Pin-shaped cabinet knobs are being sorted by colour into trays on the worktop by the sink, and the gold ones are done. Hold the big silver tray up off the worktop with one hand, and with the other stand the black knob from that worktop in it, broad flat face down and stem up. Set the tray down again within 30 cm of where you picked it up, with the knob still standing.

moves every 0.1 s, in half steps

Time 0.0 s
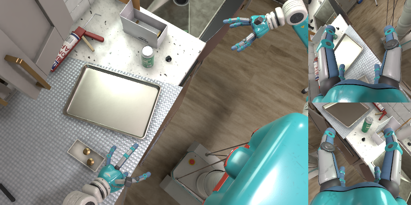C572 R581703383420559491515536592126t500427623i572500623m500572623r428500623e676715363 L485703264554560560580485442126t500573623i573500623m500427623r427500623e478710174

R500498498t500501500i499500500m500499500r501500500 L500498498
Rt500502500i496500501m500496501r504500501
Rt500518505i494500501m500483505r517500505
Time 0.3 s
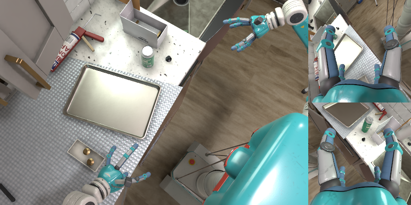C572 R581703383420559491515536592126t500428623i571500624m500571624r429500624e676715363 L485703264554560560580485442126t500573623i573500623m500427623r427500623e478710174

Rt500519505i494500501m500483504r517500504
R502496500t500517504i494500501m500483504r517500504
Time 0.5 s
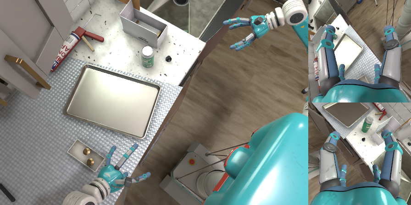C572 R581703383420559491515536592106t500441627i567500624m500561627r439500627e676715363 L485703264554560560580485442126t500573623i573500623m500427623r427500623e478710174

Rt500510501i494500501m500488502r517500502
Rt500507500i494500501m500490501r517500501
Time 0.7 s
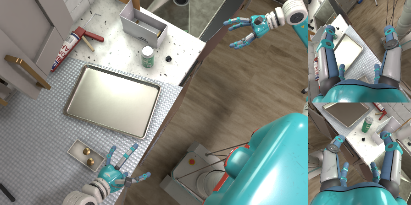C572 R581703383420559491515536592091t500448628i564500625m500553628r448500628e676715363 L485703264554560560580485442126t500573623i573500623m500427623r427500623e478710174

Rt500506499i494500500r517500500
Rt500506499i495500500m500495499r517500499
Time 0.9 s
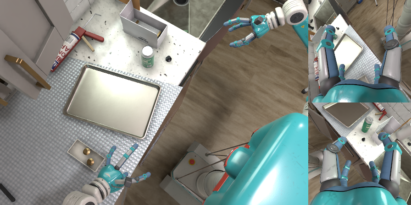C572 R581703383420559491515536592081t500453628i560500625m500548629r459500629e676715363 L485703264554560560580485442126t500573623i573500623m500427623r427500623e478710174

Rt500507498i495500500m500496499r517500498 L502496500
Rt500509497i495500499m500496499r516500497
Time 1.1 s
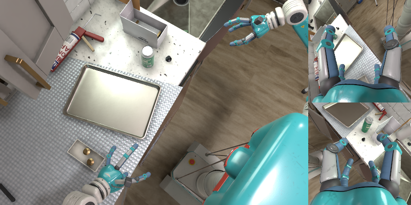C572 R581703383420559491515536592075t500457627i557500625m500545628r468500628e676715363 L485703264554560560580485442126t500573623i573500623m500427623r427500623e478710174

Rt500510496i495500499m500496498r516500495
Ri496500499m500496499r516500495
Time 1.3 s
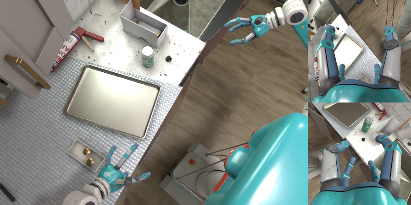C572 R581703383420559491515536592066t500463625i553500625m500542627r478500626e676715363 L485703264554560560580485442126t500573623i573500623m500427623r427500623e478710174

Ri495500499m500496498r515500494
Ri496500499m500495498r515500493
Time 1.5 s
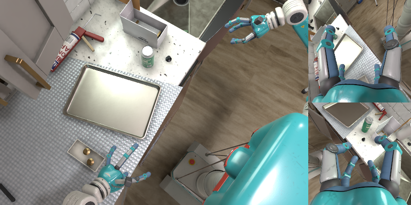C572 R581703383420559491515536592060t500466623i551500624m500540626r487500623e676715363 L485703264554560560580485442126t500573623i573500623m500427623r427500623e478710174

Rm500495498r514500492
R502496498m500495498r513500491
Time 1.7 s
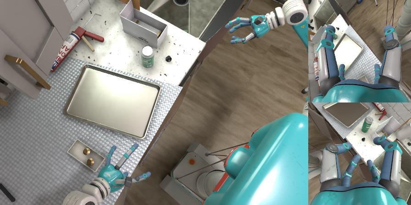C572 R581703383420559491515536592056t500467623i549500623m500537625r495500618e676715363 L485703264554560560580485442126t500573623i573500623m500427623r427500623e478710174

Rr513500490
Rr512500490
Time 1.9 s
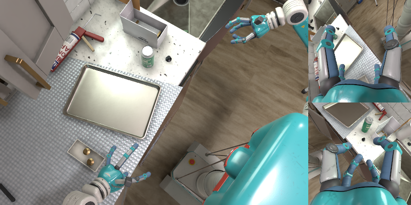C572 R581703383420559491515536592054t500467623i548500623m500534624r503500613e676715363 L485703264554560560580485442126t500573623i573500623m500427623r427500623e478710174

Rr511500489
Rr510500489
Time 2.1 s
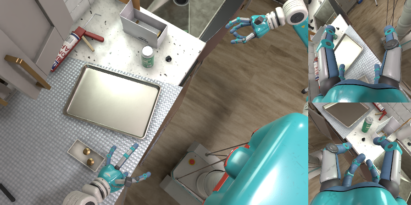C572 R581703383420559491515536592053t500467623i548500623m500534624r508500608e676715363 L485703264554559560580485442126t500573623i573500623m500427623r427500623e478710174

Rr507500491
Rr504500492 L504496503502500498500
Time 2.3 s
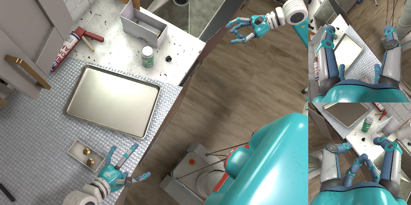C572 R581703383420559491515536592053t500467623i548500623m500534624r515500600e676715363 L485703264554559560580485442126t500573623i573500623m500427623r427500623e478710174

Rr502500494 L510492512505502495500e499500504
Rr501500494 L520486524510504490500e496498510
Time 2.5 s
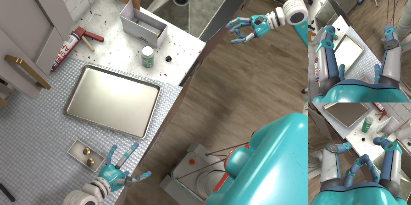C572 R581703383420559491515536592053t500467623i548500623m500534624r516500596e676715363 L486702265555557560580485441126t500573623i573500623m500427623r427500623e478710175

Rr501500494 L529478533515506486500e495498515
Rr501500494 L535470545520508479500e494498521
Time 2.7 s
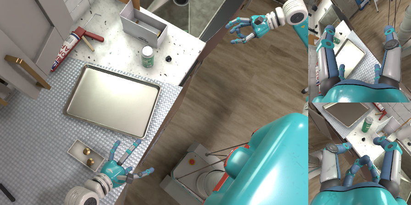C572 R581703383420559491515536592053t500467623i548500623m500534624r517500593e676715363 L489700269559552562578484439126t500573623i573500623m500427623r427500623e477710176

Rr501500494 L541462554523506474500e494496525
R500498498r500500495 L544456560524504468500e493496529
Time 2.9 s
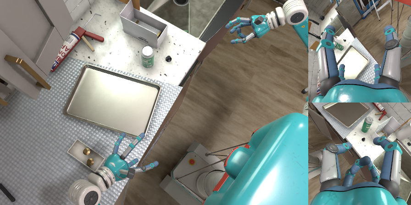C572 R581703383420559491515536592053t500467623i548500623m500534624r517500590e676715363 L492697273564543563575483436126t500573623i573500623m500427623r427500623e476709179

Rr500500495 L545452567525502464500e492494533
Rr500500496 L540450572523498459500e492492537
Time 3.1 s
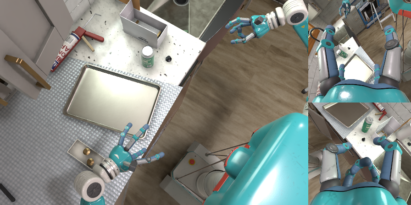C572 R581703383420559491515536592053t500467623i548500623m500534624r517500586e676715363 L498691282571525566571478433126t500573623i573500623m500427623r427500623e475708182

L533450579520494457500e491490539
Rr500500499 L524454583516488454500e491488541
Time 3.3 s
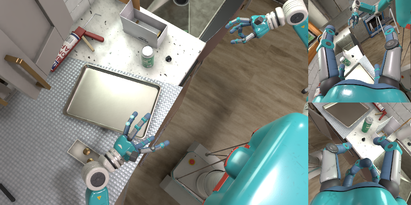C572 R581703383420559491515536592053t500467623i548500623m500534624r517500584e676715363 L501685290572509569568472432126t500573623i573500623m500427623r427500623e474707187

L515464588510482453500e492488543
L504480594500474453500e494488544
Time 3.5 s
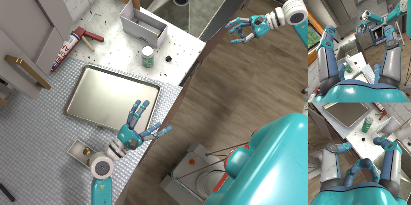C572 R581703383420559491515536592053t500467623i548500623m500534624r517500584e676715363 L503681300568494573566463435126t500573623i573500623m500427623r427500623e473706192

L493500596492468454500e494482544
L485524597485464459500e496482546
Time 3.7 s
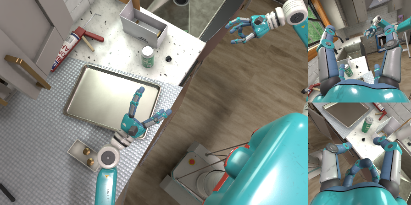C572 R581703383420559491515536592053t500467623i548500623m500534624r517500584e676715363 L502681311558484580565450443126t500573623i573500623m500427623r427500623e472704197

L478548594476460465500e496480544
L473570585466458474500e498478544
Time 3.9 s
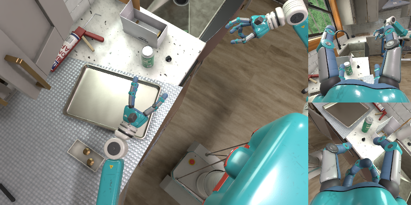C572 R581703383420559491515536592053t500467623i548500623m500534624r517500584e676715363 L500684319548483586565441453126t500573623i573500623m500427623r427500623e472702202

L469590572461458481500e499476540
L468604555458458487500e500476536
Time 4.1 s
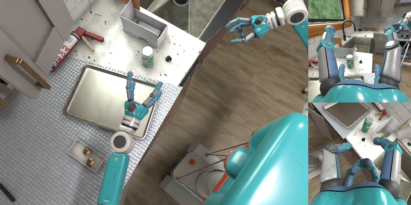C572 R581703383420559491515536592053t500467623i548500623m500534624r517500584e676715363 L495695330529495595565427476126t500573623i573500623m500427623r427500623e472699206

L467616539453458492500e501476539
L466616520452462498500e502476535
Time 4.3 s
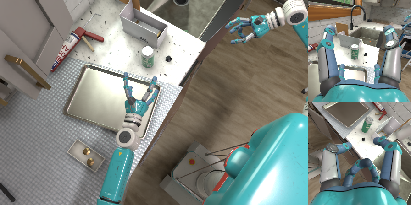C572 R581703383420559491515536592053t500467623i548500623m500534624r517500584e676715363 L491708334514510598563423499126t500573623i573500623m500427623r427500623e472697210

L467612502451466504500e503476531
L470602489452470506500e502476525
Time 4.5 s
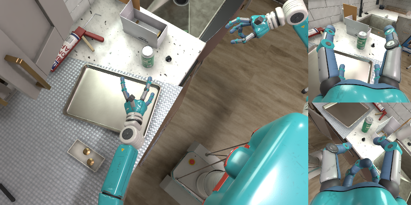C572 R581703383420559491515536592053t500467623i548500623m500534624r517500584e676715363 L487722335502528596563425521126t500573623i573500623m500427623r427500623e472695214

L471590481458474507500e502478523
L474576475462478508500e502482521
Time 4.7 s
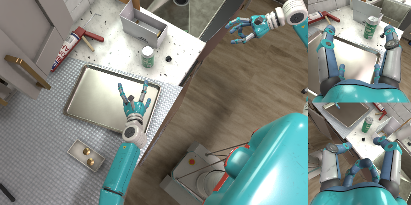C572 R581703383420559491515536592053t500467623i548500623m500534624r517500584e676715363 L484732333492543590561431538126t500573623i573500623m500427623r427500623e473693216

L478558476468482507500
L484542477477488506500
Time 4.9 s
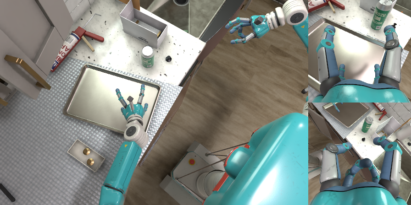C572 R581703383420559491515536592053t500467623i548500623m500534624r517500584e676715363 L481739330485553583560438551126t500573623i573500623m500427623r427500623e473691218

L491524484485492504500
L495510491
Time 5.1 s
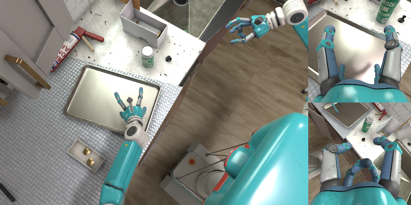C572 R581703383420559491515536592053t500467623i548500623m500534624r517500584e676715363 L479743328481558580559442556126t500573623i573500623m500427623r427500623e473690219

hold
hold
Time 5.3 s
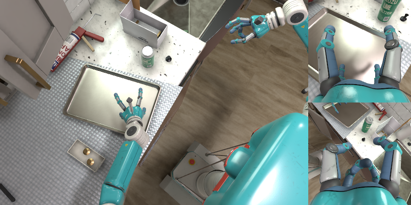C572 R581703383420559491515536592053t500467623i548500623m500534624r517500584e676715363 L479744328481558579559442557126t500573623i573500623m500427623r427500623e473690219

hold
hold
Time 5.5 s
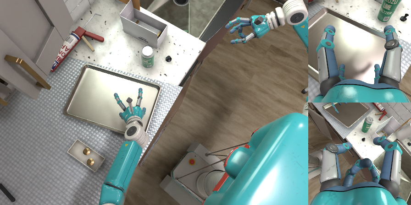C572 R581703383420559491515536592053t500467623i548500623m500534624r517500584e676715363 L479743328481558579559442557126t500573623i573500623m500427623r427500623e473690219

hold
L502494498
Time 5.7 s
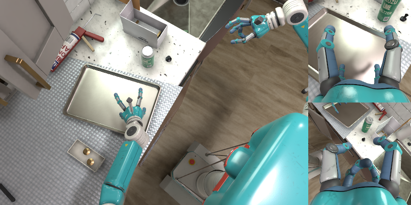C572 R581703383420559491515536592053t500467623i548500623m500534624r517500584e676715363 L479743328481558579559442557126t500573623i573500623m500427623r427500623e473690219

L504494499
hold
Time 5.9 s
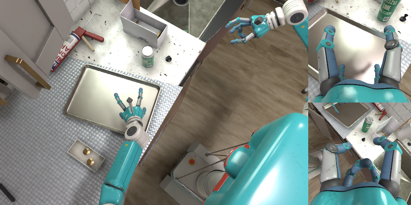C572 R581703383420559491515536592053t500467623i548500623m500534624r517500584e676715363 L479743328481558579559442557126t500573623i573500623m500427623r427500623e473690219

hold
hold
